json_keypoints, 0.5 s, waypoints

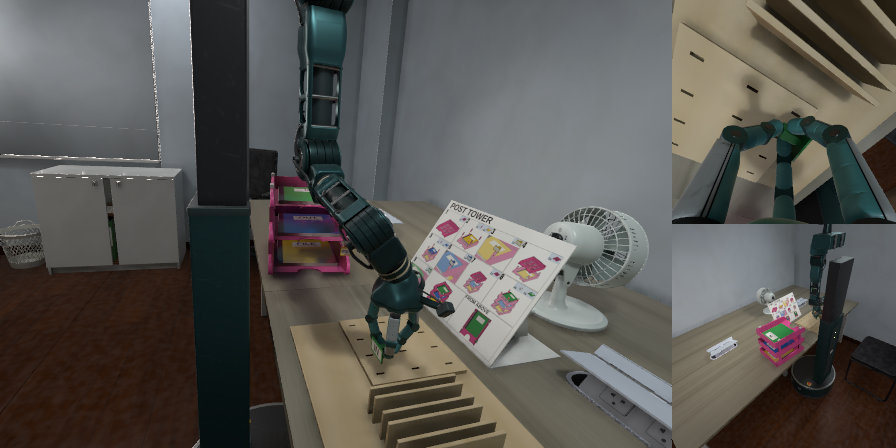R 187 -242 817, -2 1 -100, -100 -8 2, 8, tips 0 -10 152, 12 7 151, -11 7 152. Base. Camera -80 -756 1211, 26 93 -27, 97 -25 7
{"arm": {"points": [189.1, -243.5, 936.6, 200.7, -241.3, 816.4, 172.7, -243.5, 816.9], "thumb": [0.0, -10.5, 152.2], "index": [11.7, 6.8, 151.5], "middle": [-11.3, 6.5, 151.6]}, "base": [0.0, 0.0, 0.000]}

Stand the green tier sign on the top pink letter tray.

{"arm": {"points": [274.6, -89.6, 1044.8, 261.2, -84.1, 925.2, 245.2, -95.9, 928.2], "thumb": [0.0, -7.8, 150.9], "index": [-3.6, -1.8, 142.1], "middle": [3.8, -2.0, 142.2]}}
